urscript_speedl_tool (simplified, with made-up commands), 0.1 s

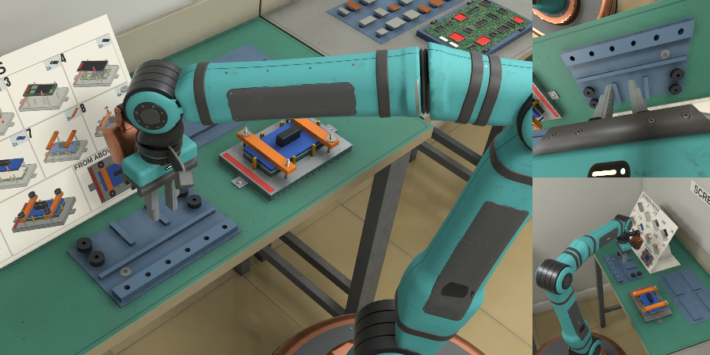R -109 915 899, 1 100 1, -72 1 -69, 26. Camera 984, 4 68 73, 100 -6 0

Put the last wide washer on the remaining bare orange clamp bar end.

speedl(in_tool([0.055, 0.202, 0.067, 0.00, 0.00, 0.00]), a=5)
rq_move(195)
